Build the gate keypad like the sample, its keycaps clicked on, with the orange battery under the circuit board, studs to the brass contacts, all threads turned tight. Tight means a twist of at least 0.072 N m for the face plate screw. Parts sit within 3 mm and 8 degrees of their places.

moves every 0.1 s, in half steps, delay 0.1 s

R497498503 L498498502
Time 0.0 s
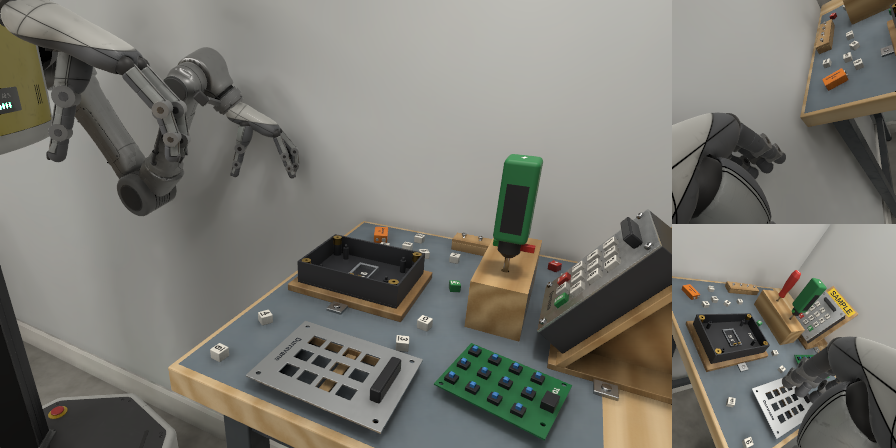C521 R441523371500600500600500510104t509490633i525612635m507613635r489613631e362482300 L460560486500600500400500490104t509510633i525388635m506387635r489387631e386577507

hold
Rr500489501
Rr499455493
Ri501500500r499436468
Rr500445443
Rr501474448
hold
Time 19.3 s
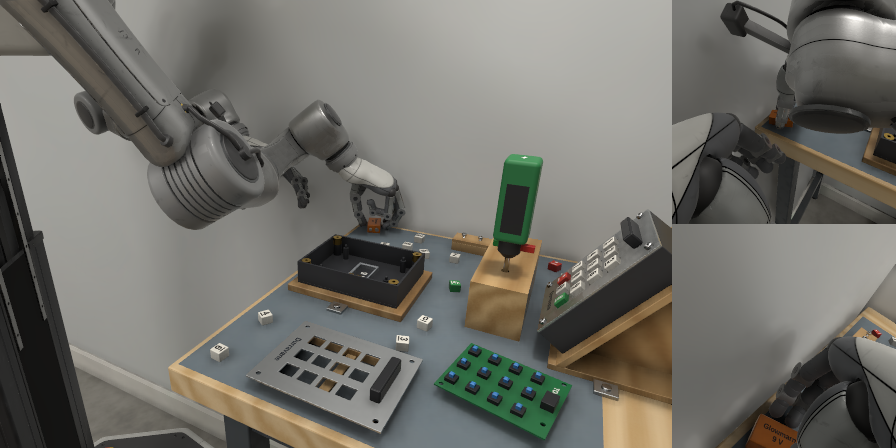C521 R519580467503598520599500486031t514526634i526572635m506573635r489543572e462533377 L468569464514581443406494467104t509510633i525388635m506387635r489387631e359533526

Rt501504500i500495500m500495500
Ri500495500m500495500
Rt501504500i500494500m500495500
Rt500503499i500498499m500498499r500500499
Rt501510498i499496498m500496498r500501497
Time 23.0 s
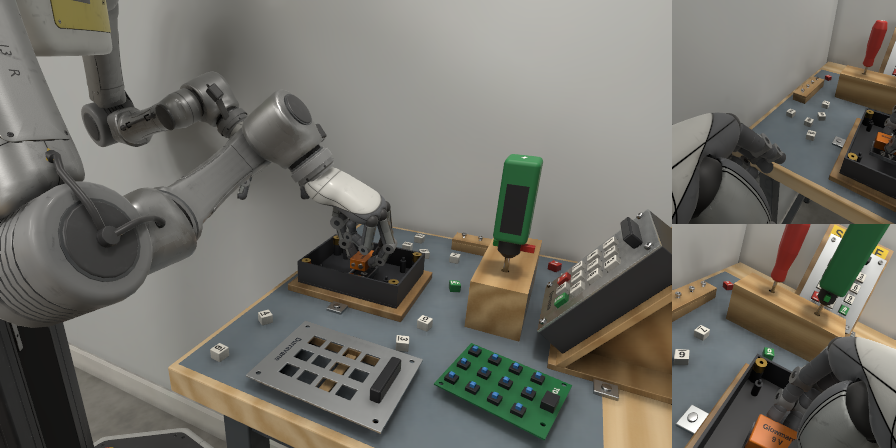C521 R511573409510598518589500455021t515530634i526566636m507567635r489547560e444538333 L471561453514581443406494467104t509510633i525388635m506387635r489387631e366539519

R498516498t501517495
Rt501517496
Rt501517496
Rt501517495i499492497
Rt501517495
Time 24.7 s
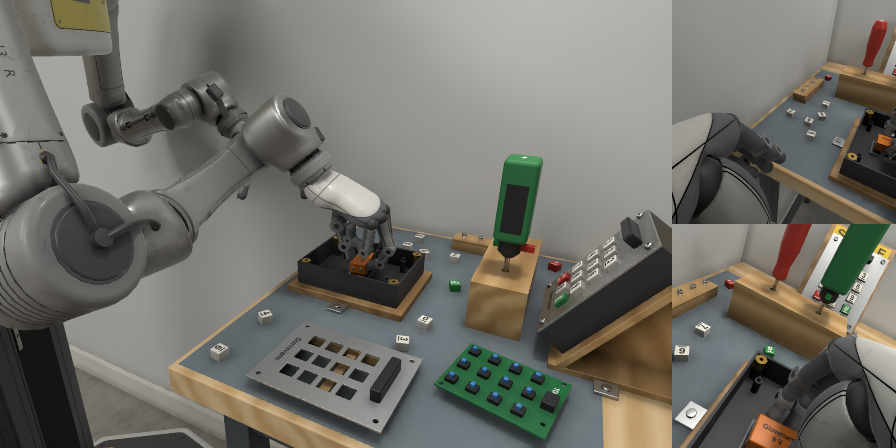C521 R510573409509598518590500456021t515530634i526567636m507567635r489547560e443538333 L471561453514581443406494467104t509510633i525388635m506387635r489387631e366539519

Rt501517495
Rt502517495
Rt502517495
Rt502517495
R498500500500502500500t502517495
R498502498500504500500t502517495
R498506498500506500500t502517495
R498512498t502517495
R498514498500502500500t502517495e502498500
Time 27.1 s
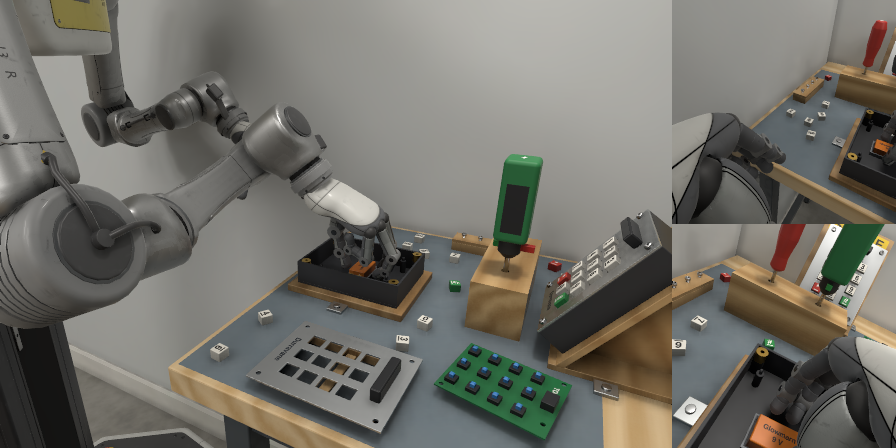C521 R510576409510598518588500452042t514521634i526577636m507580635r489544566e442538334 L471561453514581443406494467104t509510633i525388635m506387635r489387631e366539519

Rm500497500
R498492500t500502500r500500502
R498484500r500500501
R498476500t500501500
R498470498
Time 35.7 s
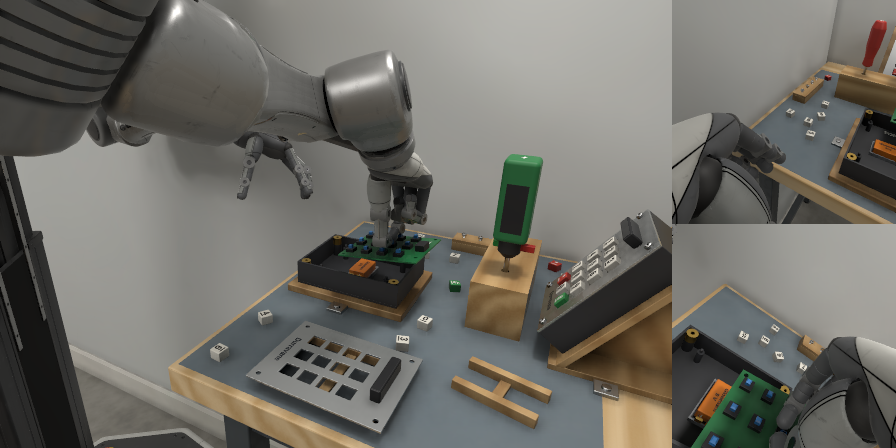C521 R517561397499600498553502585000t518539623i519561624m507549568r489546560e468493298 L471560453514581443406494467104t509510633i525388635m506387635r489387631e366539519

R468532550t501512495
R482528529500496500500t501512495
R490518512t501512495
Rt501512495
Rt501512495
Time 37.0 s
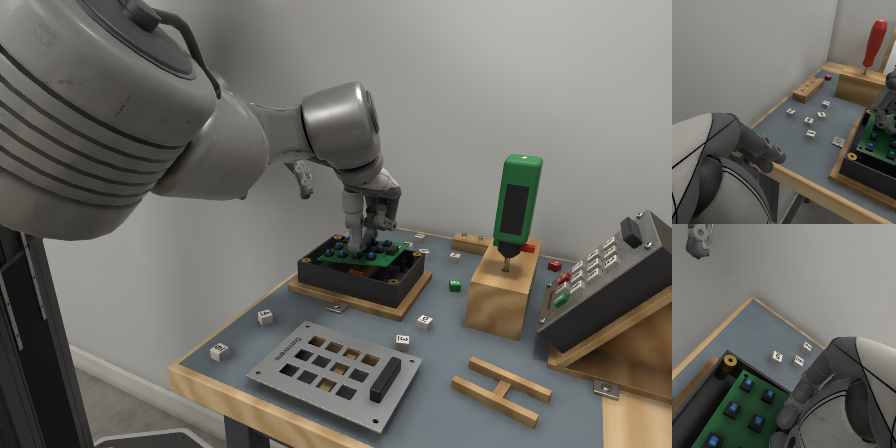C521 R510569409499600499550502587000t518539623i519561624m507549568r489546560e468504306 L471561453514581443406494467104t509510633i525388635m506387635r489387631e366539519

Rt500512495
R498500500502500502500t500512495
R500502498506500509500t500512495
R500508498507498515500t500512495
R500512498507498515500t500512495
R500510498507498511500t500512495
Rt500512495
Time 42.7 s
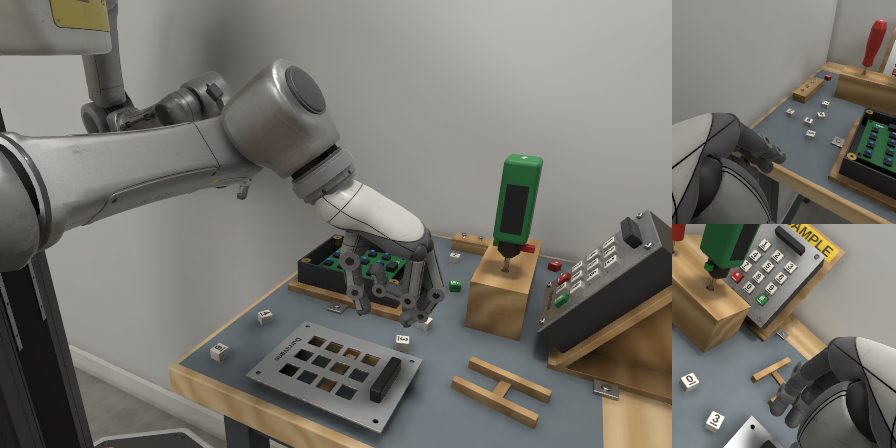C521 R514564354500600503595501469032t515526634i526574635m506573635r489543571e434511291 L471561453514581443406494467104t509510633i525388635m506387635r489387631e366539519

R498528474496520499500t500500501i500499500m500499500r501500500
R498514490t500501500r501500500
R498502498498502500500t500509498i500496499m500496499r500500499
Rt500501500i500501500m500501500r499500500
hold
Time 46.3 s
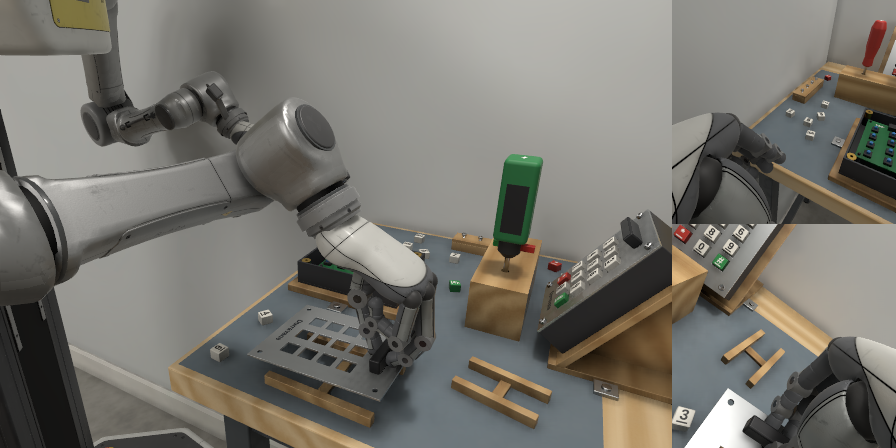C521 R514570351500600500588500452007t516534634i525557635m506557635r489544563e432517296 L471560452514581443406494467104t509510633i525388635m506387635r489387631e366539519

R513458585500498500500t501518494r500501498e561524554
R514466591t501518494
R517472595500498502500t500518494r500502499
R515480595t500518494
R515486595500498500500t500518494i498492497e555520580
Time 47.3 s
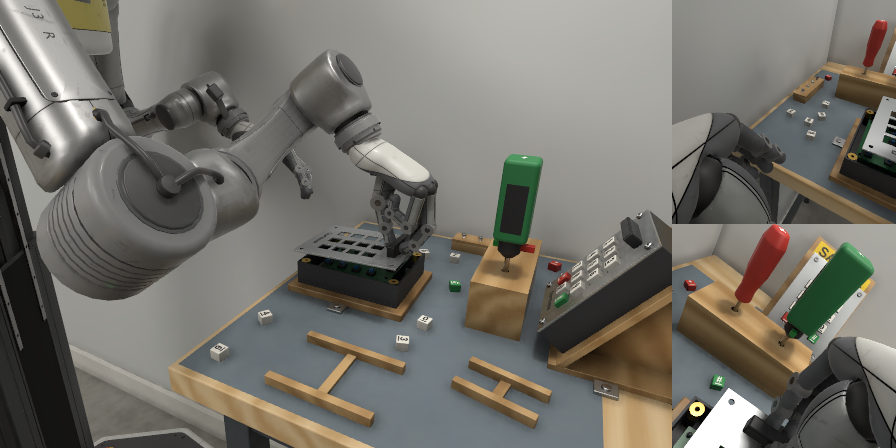C521 R523562398500600500589500454007t516534634i525557635m506557635r489547560e459529332 L471561453514581443406494467104t509510633i525388635m506387635r489387631e366539519

R502516518t499518494
Rt499518494
R498500498t499518494
Rt499518494
Rt499518494
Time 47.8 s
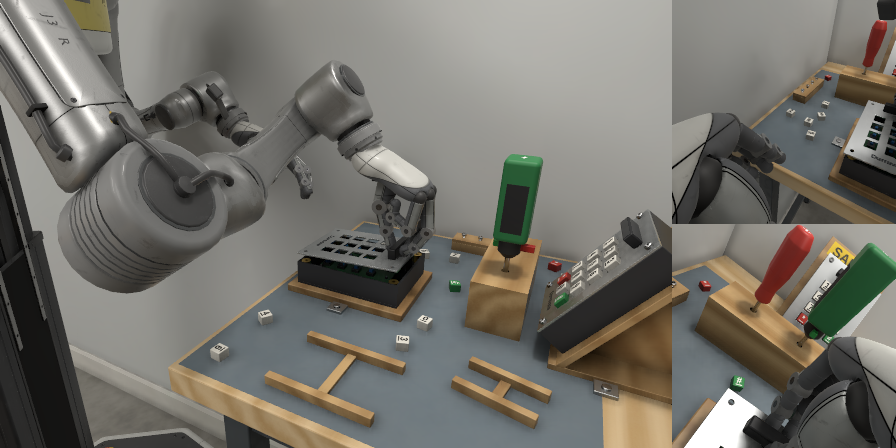C521 R524565402500600500589500454007t516534634i525557635m506557635r489547560e460531337 L471560453514581443406494467104t509510633i525388635m506387635r489387631e366539519

R500502498502498502500t499518494
R501512496507496505500t499518494
R501518496510496506500t499518494
R501518496507498505500t498518494
R500512498t498518494
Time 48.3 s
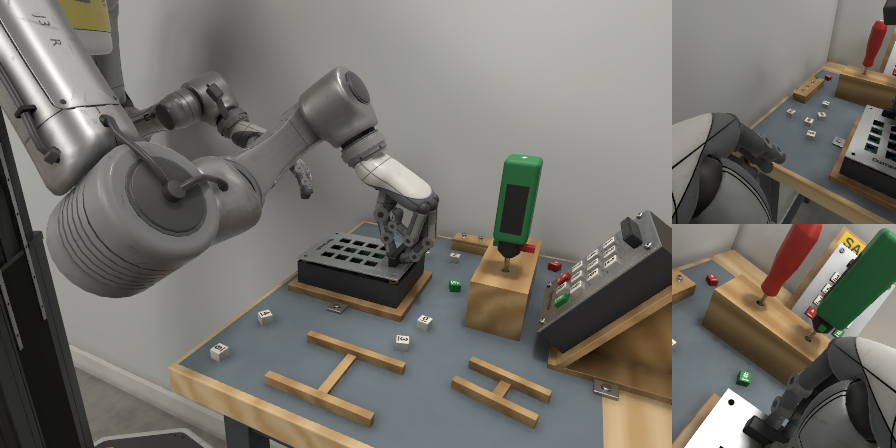C521 R524568401497600505590505456007t516534634i525557635m506557635r489547560e458531335 L471561453514581443406494467104t509510633i525388635m506387635r489387631e366539519

Rt498518494
Rt498518494i498493497
Rt498518494
Rt498518494
Rt498518494
Rt498514496i499494498m500494497
Rt499505499i500498499m500498499
Rt500499500i500501500m500501500
hold
Rt500499500i500501500m500501500
Ri500501500m500501500
Rt500498500i500503500m500503500
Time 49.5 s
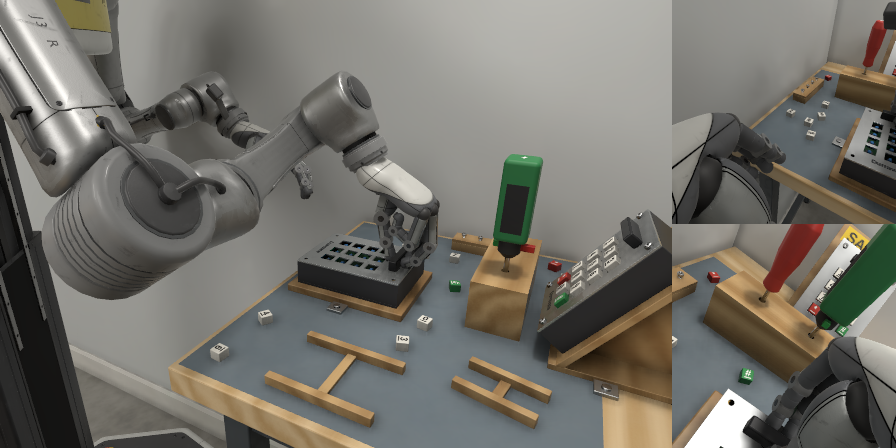C521 R524569401496600505590506456011t515532634i525559635m506559635r489547560e458531335 L471561453514581443406494467104t509510633i525388635m506387635r489387631e366539519

Rt499496499i500509500m500508500r500499503
Ri500511500m500510500r500499506
Rt500499500i501511501r500499506
R500498498t500502501i501508501m501505501r500499506
R500490498t500503500i501501500m501503501r500498505
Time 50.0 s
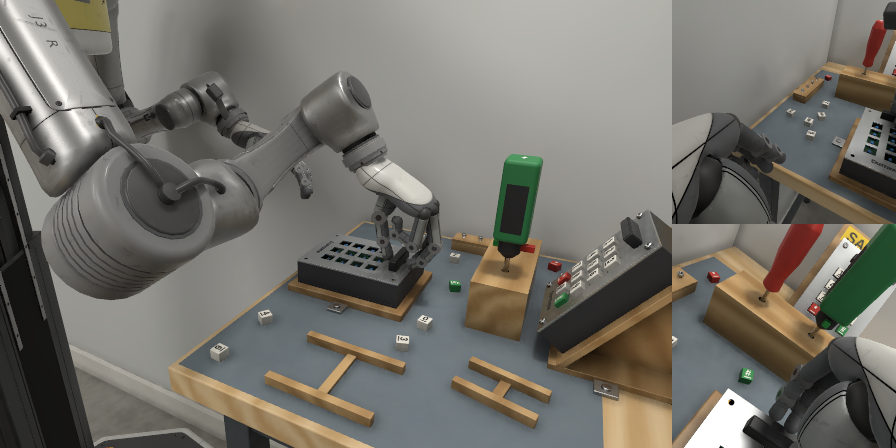C521 R524569401496600505590506456025t515529634i525571635m506568634r489545566e458531335 L471561453514581443406494467104t509510633i525388635m506387635r489387631e366539519

R498480500t501504500i500497500r500498504e512492497
R498476500m500500501
R498476500m500499500r500500501
R498484498i500499500
hold
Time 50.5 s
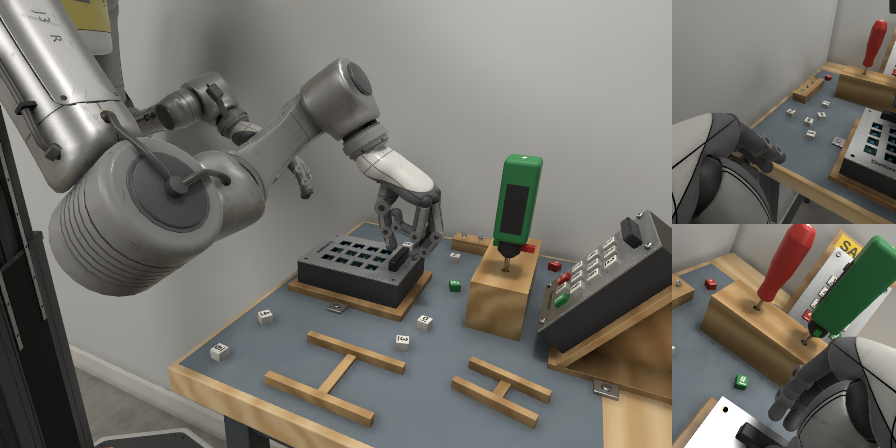C521 R524564401496600505590506456020t516533634i525569635m507570636r489543571e460530334 L471561453514581443406494467104t509510633i525388635m506387635r489387631e366539519

R498498500m500499500
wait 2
Rt499495501i500506502m499496497
Rt497483502i498521503m498484484
Rt495468501i496533501m499480466
Rt494464498i492535497m501484455
Rt496472497i494524496m501494463
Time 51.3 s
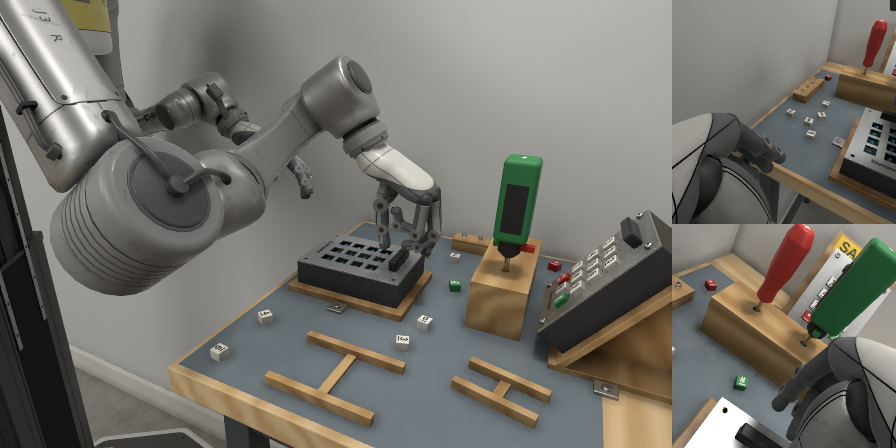C521 R524564401496600505590506456037t513517636i524588638m505553618r489544571e460530334 L471561453514581443406494467104t509510633i525388635m506387635r489387631e366539519

Ri495512497m501500481
Rm500500492
hold
R500496500t500504501i499498501
R500490502500498500500t501507501i499495501
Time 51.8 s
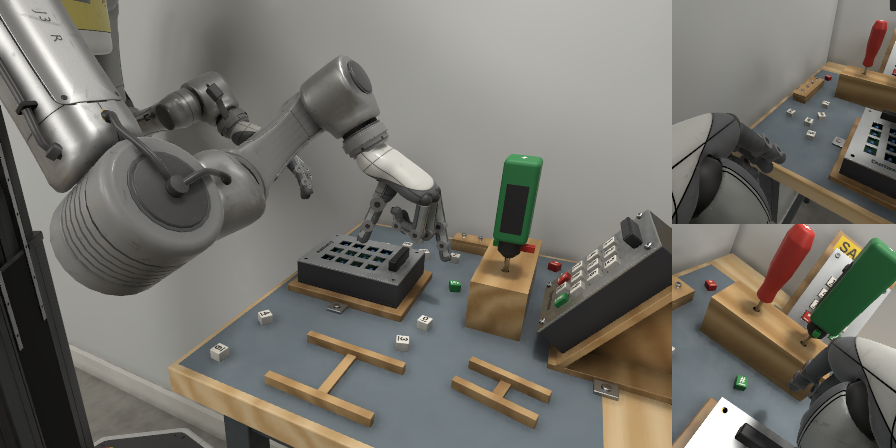C521 R524564401496600505590506456074t509490633i517613634m507547581r489544571e460530334 L471561453514581443406494467104t509510633i525388635m506387635r489387631e366539519

R503484505t502510501i500492501
R509482514498496500500t502510500i500490501
R517482523498494498500t501510500i500490500
R526482533499492496500t502509498i500490499
R530486543499488496500t502510494i500489495
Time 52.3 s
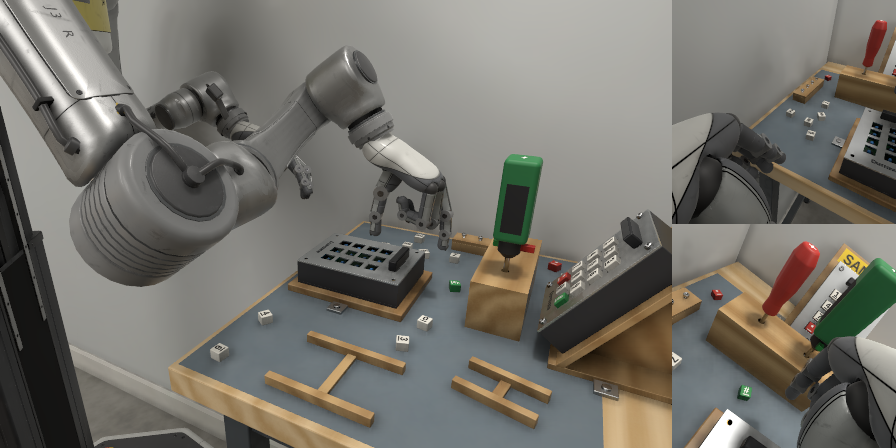C521 R527561404497600504591505459055t511503634i516600636m507547580r489544571e463528337 L471561453514581443406494467104t509510633i525388635m506387635r489387631e366539519

R533488548497486497500t502510491i500490492
R538492549497484495500t503510490i500490490
R538496551499482494500t502510493i500491492e536478531
R538498551499482494500t502509497i501490496e533478530
R538500551498482492500t501507499i501490499e529480530
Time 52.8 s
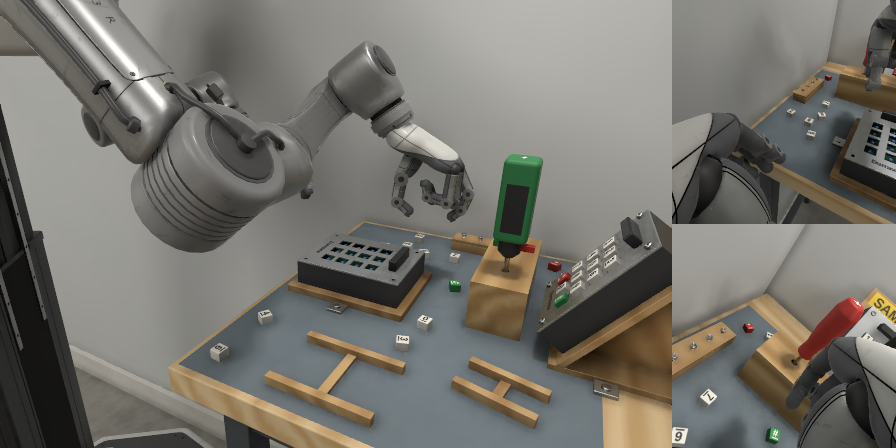C521 R537559417500600501596501471030t514519623i516583625m507547580r489544571e472524346 L471561453514581443406494467104t509510633i525388635m506387635r489387631e366539519

R538504551498482492500i502489500e527482531
R538506549501480494500i501489500
R538508549501480494500t501503500i501495500
R538512549501482494500t501505500i500495500
R535514548500484492500t501508500
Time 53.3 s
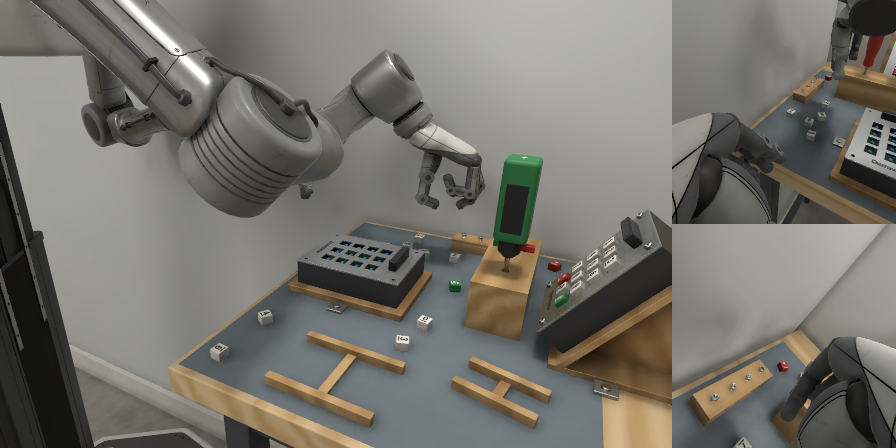C521 R548560431505600500599495489015t516526622i518568624m507547580r489544571e479519355 L471561453514581443406494467104t509510633i525388635m506387635r489387631e366539519

R533518546501484494500t501505500i500497500
R531522540501488494500t501505500
R523524532501490496500t500502500i500497499
R515524521501492496500t500507498i501492497m500500498r500500498
R508522510t500502500i500499500m500501500r500500501
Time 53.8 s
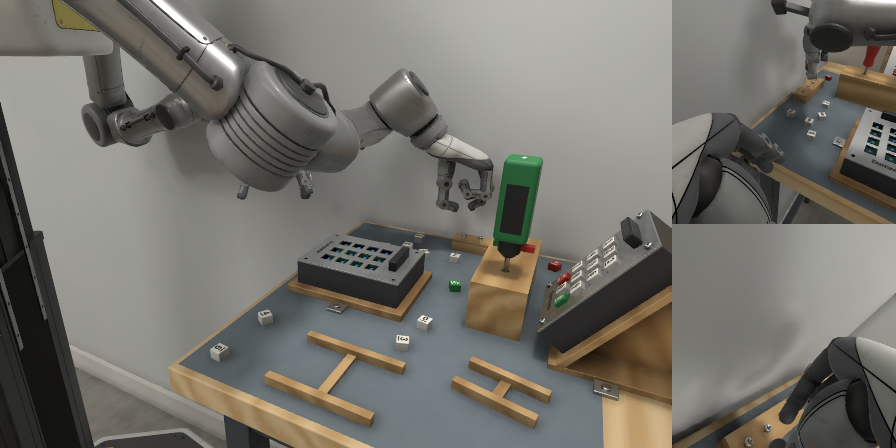C521 R557566443509600499600491501006t517534622i518565624m507547580r489544571e483516365 L471561453514581443406494467104t509510633i525388635m506387635r489387631e366539519

R503518503502498498500t500504499i500497499r500499500
R500510500t500499501i500504501r500500501
R498504498502498500500m500500501
R498500498i500502501
hold
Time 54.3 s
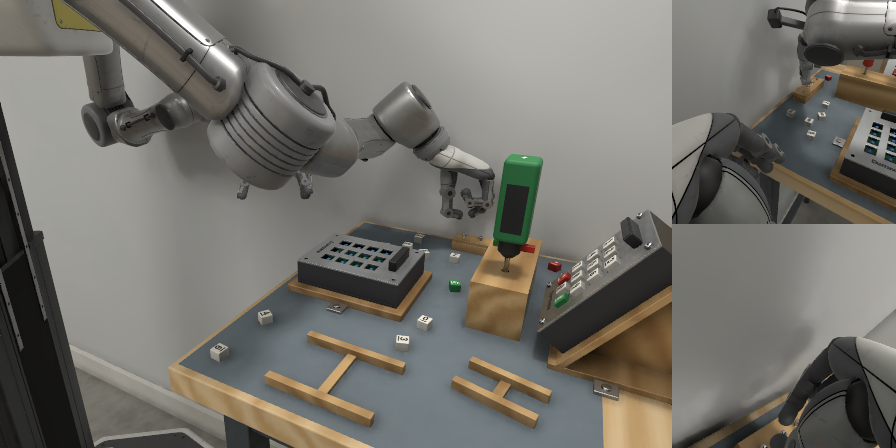C521 R559570445510599500599490504003t517537622i519564623m507547580r489543571e482517367 L471561453514581443406494467104t509510633i525388635m506387635r489387631e366539519

R498500498e504494501
R498512498
R497526497
R498532498
R498530498
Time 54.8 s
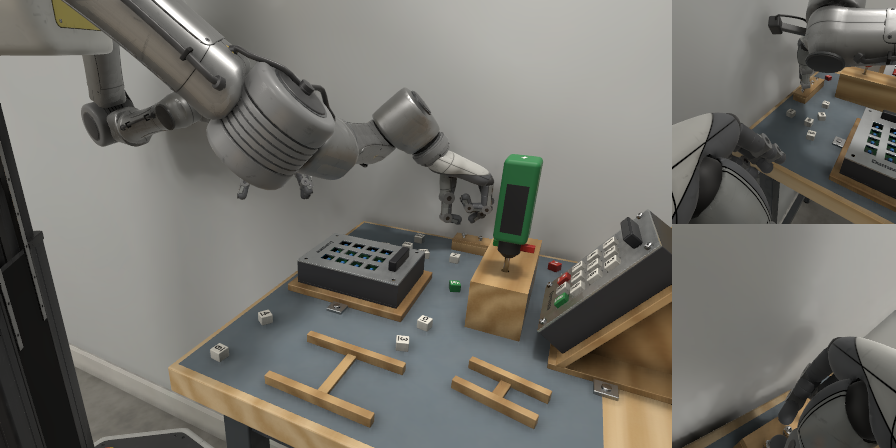C521 R559574445510599500599490504003t517537622i519565624m507547580r489544571e482517368 L471561453514581443406494467104t509510633i525388635m506387635r489387631e365539519

R498518498
hold
hold
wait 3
R499496496
hold
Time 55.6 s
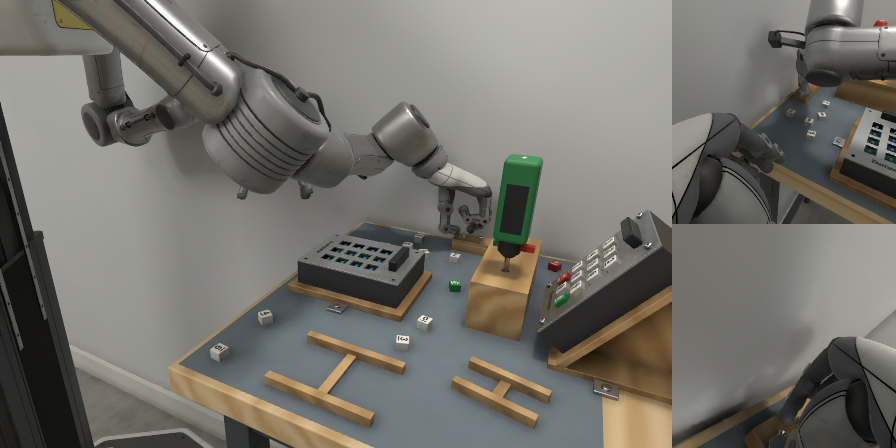C521 R559578445510599501599490504003t517537622i519565624m507547580r489544571e480518369 L471561453514581443406494467104t509510633i525388635m506387635r489387631e365539519

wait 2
Rt501503500i500496500
Rt501505500i500495500
Ri500495500
Rt501505500i501494500
Rt501505500i501494499
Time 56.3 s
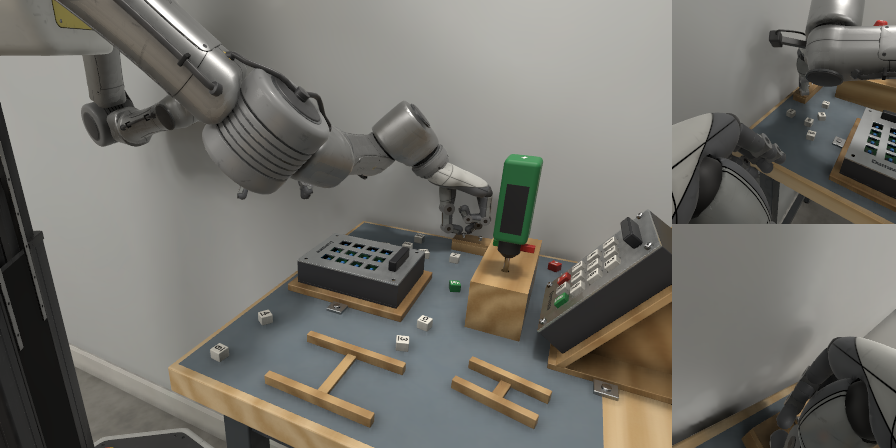C521 R559578445510599501599490504000t518541622i519560624m507547580r489544571e480518369 L471561453514581443406494467104t509510633i525388635m506387635r489387631e365539519

Rt500501500i500499499
R498496498t500503498i500496497m500500499r500500499
R498490498m500500497r500500497
R497480497t501504498i501495498
R497472495m500500496r500500497
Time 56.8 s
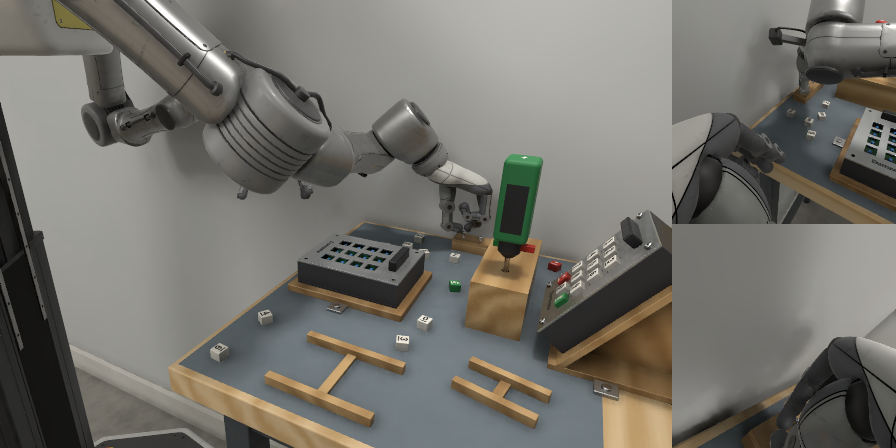C521 R559576445510599500599490504000t518541622i519559624m507547578r489544569e481518368 L471561453514581443406494467104t509510633i525388635m506387635r489387631e365539519

R486464483
R470454466m500500497r500501498e501498451
R453452447e495502429
R439460429e483508416
R433472421e472512412
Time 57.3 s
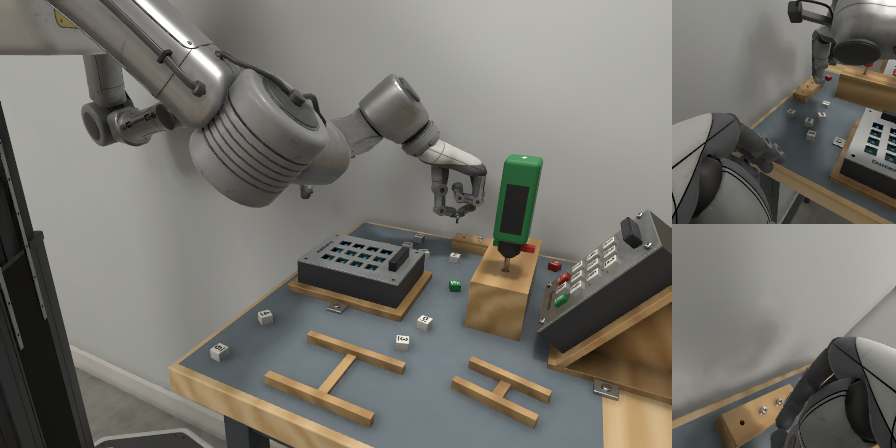C521 R551566436511599501599489504000t518541622i519559624m507547574r489545566e480518357 L471561453514581443406494467104t509510633i525388635m506387635r489387631e365539519

R431482419e466512413
R433492421e461510416
R436502426e459510425
R448512442e463508443
R467520462e472506465
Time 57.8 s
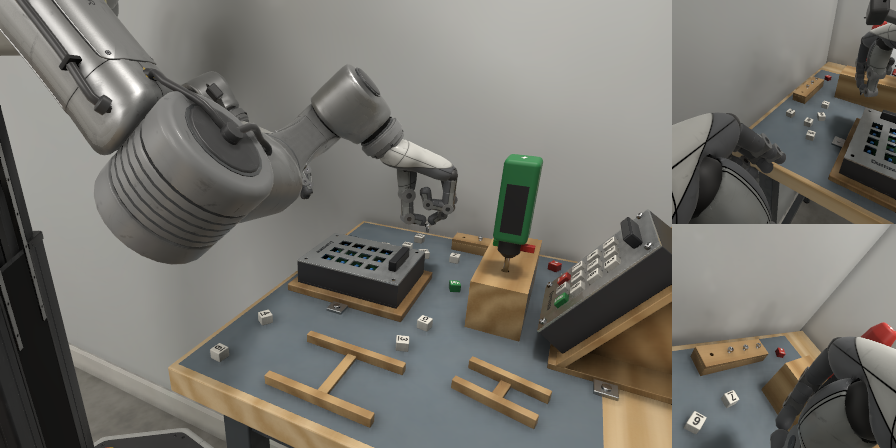C521 R533564414511599501599489504000t518541622i519559624m507547574r489545566e468522331 L471560453514581443406494467104t509510633i525388635m506387635r489387631e366539519

R482520482e484504483
hold
R498502498
hold
hold
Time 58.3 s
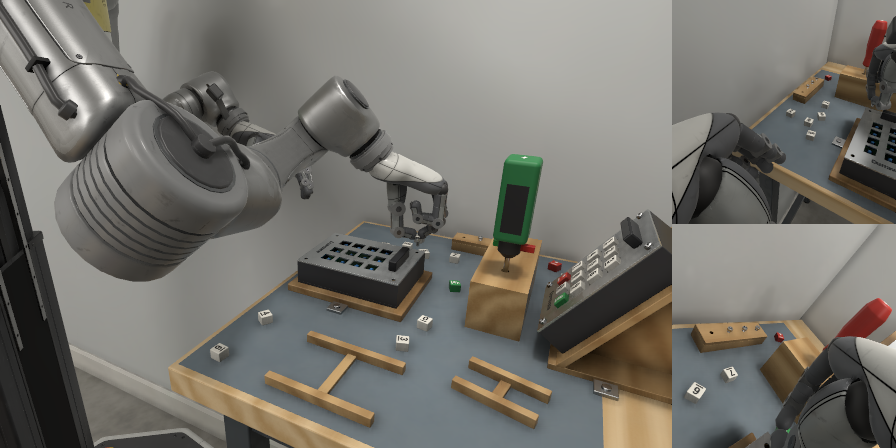C521 R531566412510599501599490504000t518541622i519559624m507547574r489545566e466523329 L471561453514581443406494467104t509510633i525388635m506387635r489387631e366539519

R498502498
R500508498
R500510498
R498510498
R498510500
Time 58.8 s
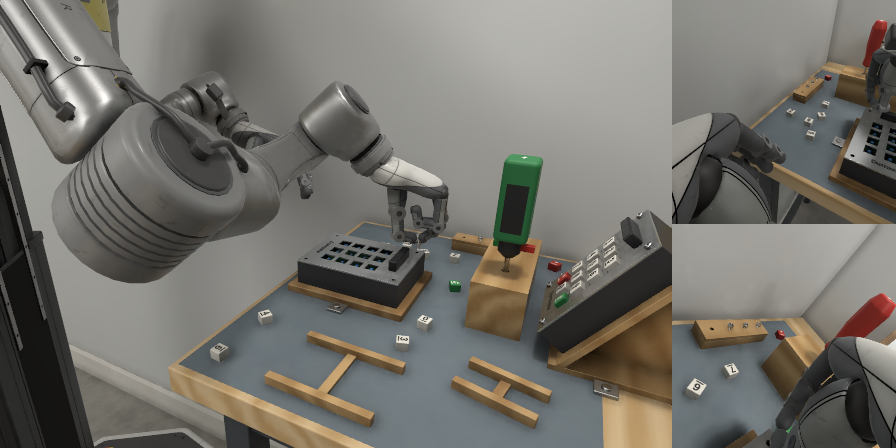C521 R531568412510599501599490504000t518541622i519559624m507547574r489545566e466523329 L471561453514581443406494467104t509510633i525388635m506387635r489387631e366539519

R498508500
R498504498
hold
hold
R498498498
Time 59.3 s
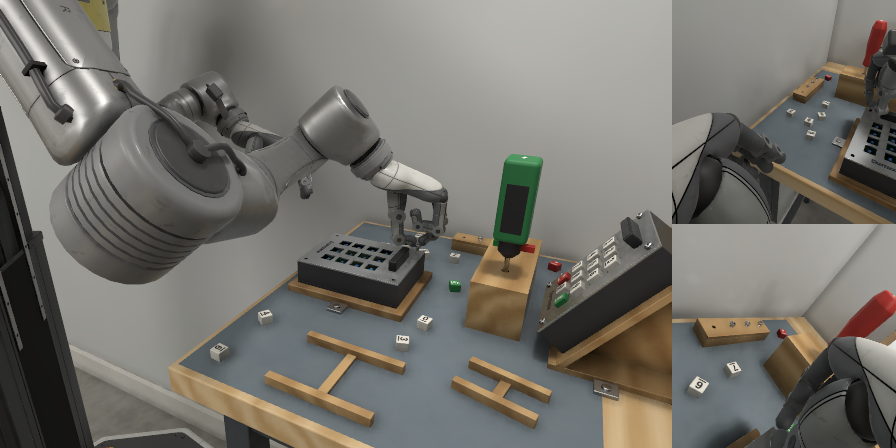C521 R531569412510599501599490504000t518541622i519559624m507547574r489545566e465523329 L471561453514581443406494467104t509510633i525388635m506387635r489387631e366539519

R497496497
R497496497
R497498495
R500498498
R502498502
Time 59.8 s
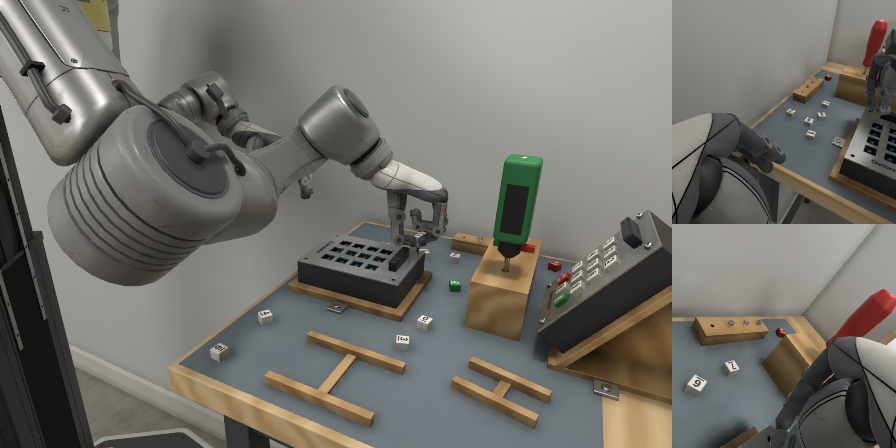C521 R531569411510599501599490504000t518541622i519559624m507547574r489545566e465523328 L471561453514581443406494467104t509510633i525388635m506387635r489387631e366539519

R501498504
R499498504
R497498505
R495498503
R492498500
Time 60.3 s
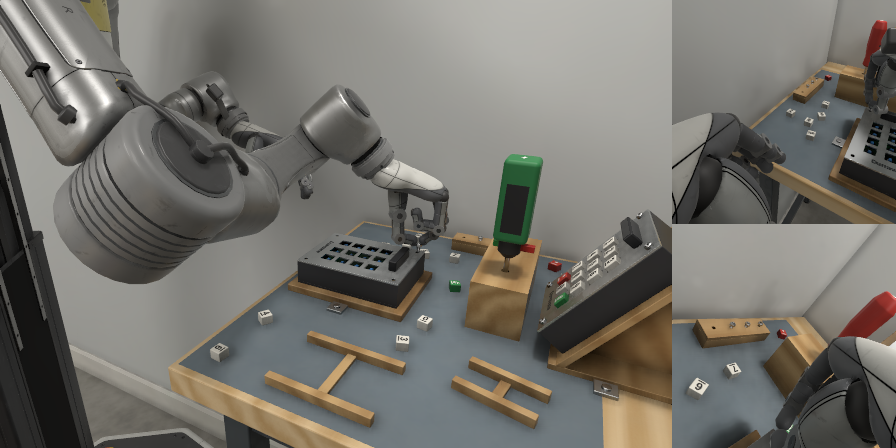C521 R532569412510599501599490504000t518541622i519559624m507547574r489545566e465524329 L471561453514581443406494467104t509510633i525388635m506387635r489387631e366539519

R491500498
R495500495
R499498494
R501498494
R503500495
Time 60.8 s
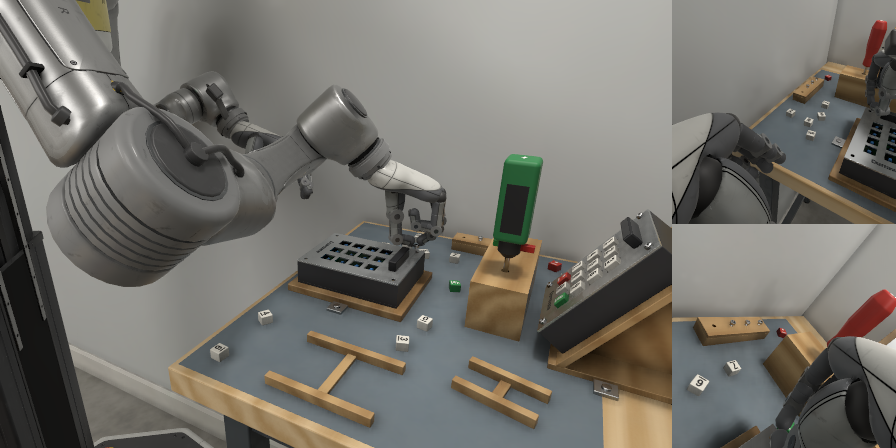C521 R531569411510599501599490504000t518541622i519559624m507547574r489545566e465524329 L471561453514581443406494467104t509510633i525388635m506387635r489387631e366539519

R502500500
R499500504
R499502504
R498504500
hold
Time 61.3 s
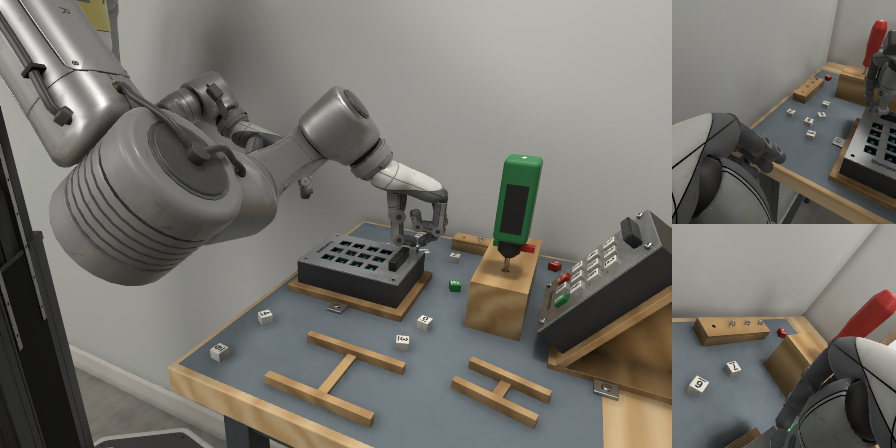C521 R531570412510599501599490504000t518541622i519559625m507547574r489545566e465524329 L471561453514581443406494467104t509510633i525388635m506387635r489387631e366539519

hold
R498500498
R500498498
hold
R502500500
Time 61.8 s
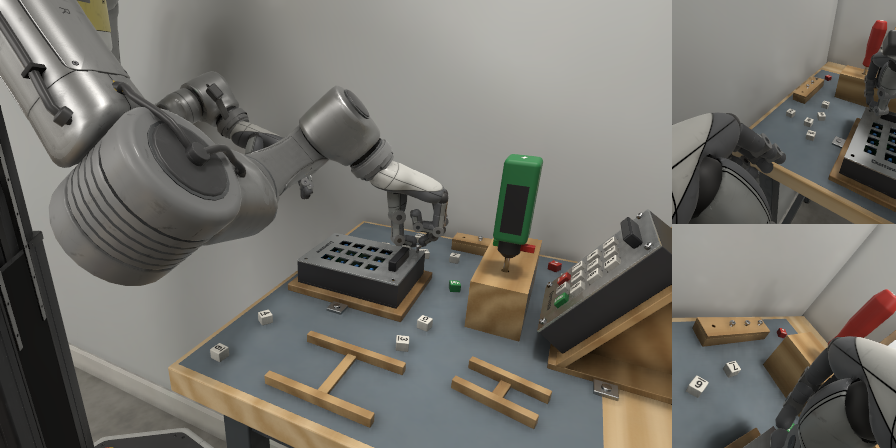C521 R532570412510599501599490504000t518542622i519559625m507547574r489545566e465524329 L471561453514581443406494467104t509510633i525388635m506387635r489387631e366539519

R502500498
R499500496
R495500495
R493500495
R493500497
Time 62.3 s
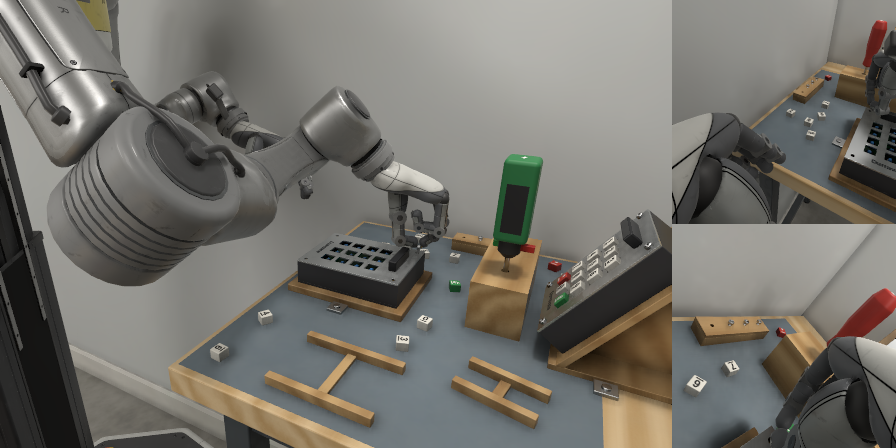C521 R532570411510599501599490504000t518542622i519560625m507547574r489545566e465524329 L471561453514581443406494467104t509510633i525388635m506387635r489387631e366539519

R494500501
R495500505e505498503
R497500505e507498505
R501500504e505498505
R503500503
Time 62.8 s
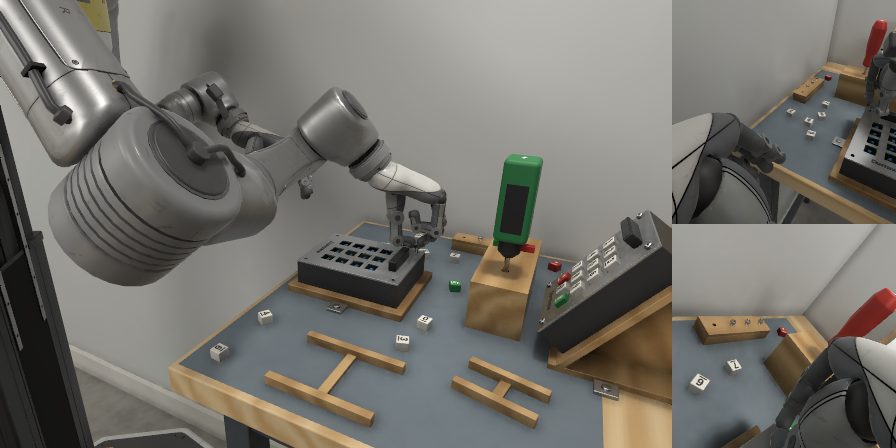C521 R531570412510599500599490504000t518542622i519560625m507547574r489545566e465524329 L471561453514581443406494467104t509510633i525388635m506387635r489387631e366539519

R504498499
hold
hold
R495498497
R495500497
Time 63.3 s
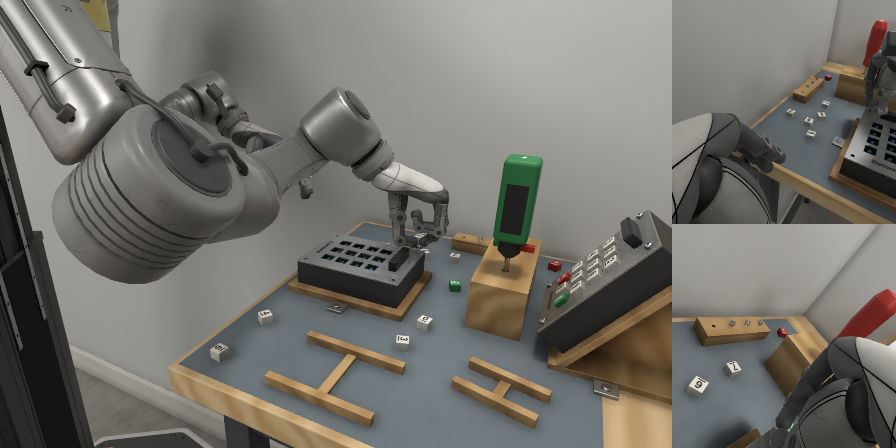C521 R532570412510599501599490504000t518542622i519559625m507547574r489545566e465523329 L471561453514581443406494467104t509510633i525388635m506387635r489387631e366539519

hold
hold
R498502498
R498504498
hold
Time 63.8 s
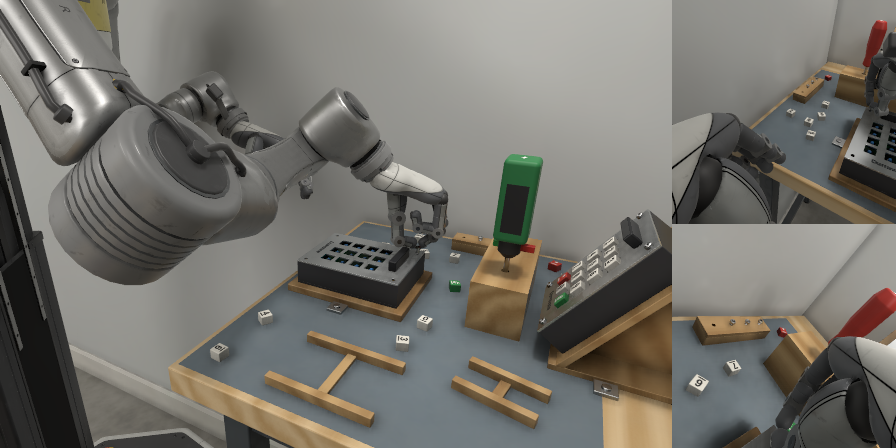C521 R531570412510599501599490504000t518542622i519559625m507547574r489545566e465523329 L471561453514581443406494467104t509510633i525388635m506387635r489387631e366539519

hold
R498496500
R498492500
hold
Rt500502500r500500499
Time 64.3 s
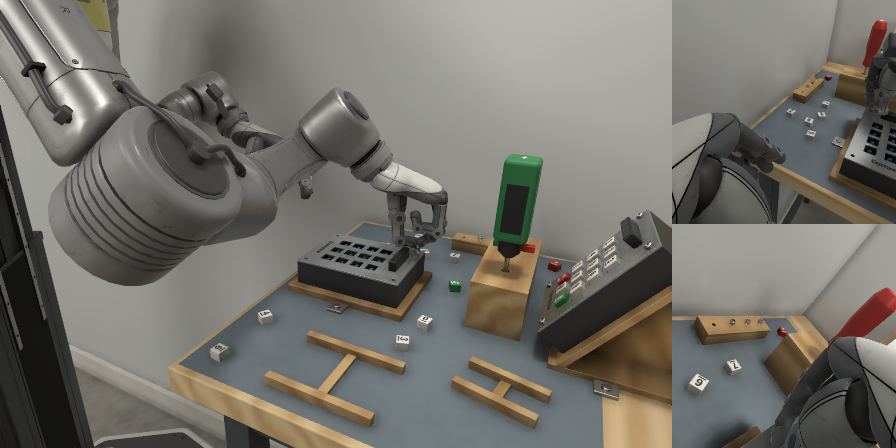C521 R531570412510599501599490504000t519544621i520557623m507547574r489545566e465523329 L471561453514581443406494467104t509510633i525388635m506387635r489387631e366539519

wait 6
Ri500499499r500500501
R498500500t499498500i499502500m500500502r500499503
Rt499494500i499506500m500499504r500499505
R498498500t499493500i499507500r500499505
Rm500499503
Rm500500502
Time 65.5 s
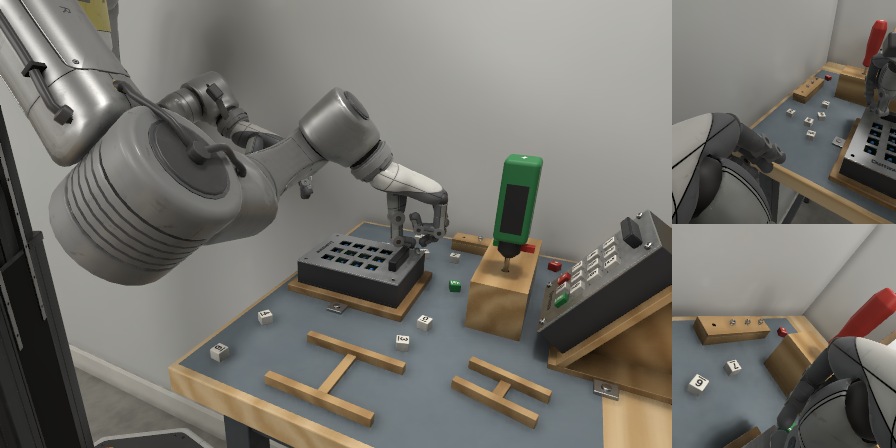C521 R531570412510599501599490504000t518539622i519562623m507546577r489543570e465524329 L471561453514581443406494467104t509510633i525388635m506387635r489387631e366539519

R498490500
R500474502m500501502
R516464515
R541466536
R563472554e554480560
